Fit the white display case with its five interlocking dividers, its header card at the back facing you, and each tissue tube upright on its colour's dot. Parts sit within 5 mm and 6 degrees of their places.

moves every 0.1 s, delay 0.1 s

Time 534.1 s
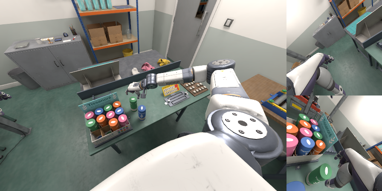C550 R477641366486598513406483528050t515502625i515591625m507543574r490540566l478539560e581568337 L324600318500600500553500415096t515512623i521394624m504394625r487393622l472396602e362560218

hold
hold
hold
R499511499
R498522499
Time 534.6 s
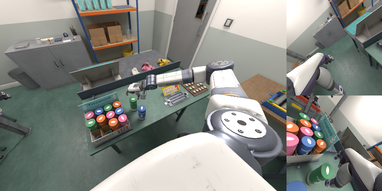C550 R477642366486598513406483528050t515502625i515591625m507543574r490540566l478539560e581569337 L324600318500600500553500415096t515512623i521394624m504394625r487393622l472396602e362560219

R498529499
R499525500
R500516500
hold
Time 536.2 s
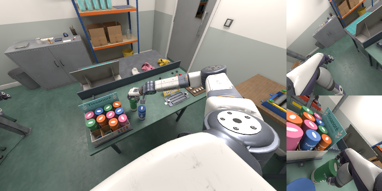C550 R476653365486598513406483528035t515511624i515579625m507543569r490540561l479539555e579575337 L324600318500600500553500415096t515512623i521394624m504394625r487393622l472396602e362560219

Rm500500497r500500497l500500498
Rm500500497l500500498
Rm500500497r500501497l500500498
hold
Rm500501498r500501498l500501498
R499493500
R497481499
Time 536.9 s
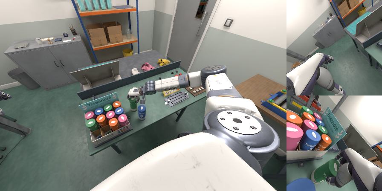C550 R476653365486598513406483528035t515511624i515579626m507544564r490541557l479540552e579574337 L324600318500600500553500415096t515512623i521394624m504394625r487393622l472396602e362560219

R494465498m500501499r499501499l500501499e503481503
R492452497
R491445496
R491442495m500500499r500502499
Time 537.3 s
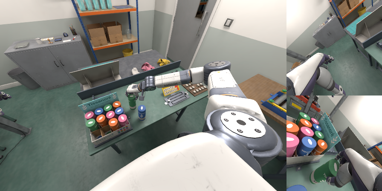C550 R474638365486598513406483528036t515511624i515579626m507545563r490542556l478541551e580566338 L324600318500600500553500415096t515512623i521394624m504394625r487393622l472396602e362560219

R491442496
R491443497
R485452491e493481505
R474468481
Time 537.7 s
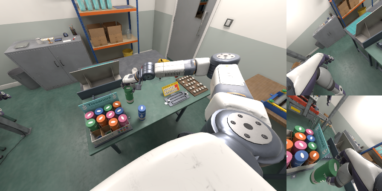C550 R470615363486598514406483529036t515511624i515579626m507545562r490543555l478541551e580558339 L324600318500600500553500415096t515512623i521394624m504394625r487393622l472396602e362560219

R468483468
R468493458
R471499451
R472500450
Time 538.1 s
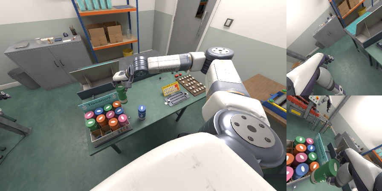C550 R458608350486598513406483528036t515511624i515579626m507545562r490543555l478541551e569558343 L324600318500600500553500415096t515512623i521394624m504394625r487393622l472396602e362560219

R473500450e460505510
R472500449e458504510
R472500449e454506508
R472500449500499500500e449506505
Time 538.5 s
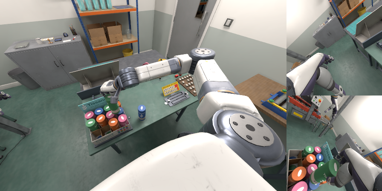C550 R447609330486598513406483528036t515511624i515579626m507545562r490543555l478541551e552561347 L324600318500600500553500415096t515512623i521394624m504394625r487393622l472396602e362560219

R472502449
R473506450
R477518460
R482534478e470524493
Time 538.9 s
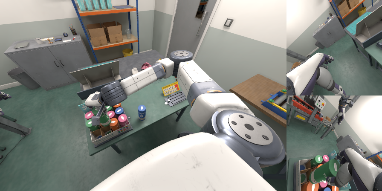C550 R436610310486598513405483528036t515511624i515579626m507545562r490543555l478541550e531566347 L324600318500600500553500415096t515512623i521394624m504394625r487393622l472396602e362560219

R490543495e488525494
R497539505
R500526507
R501512504
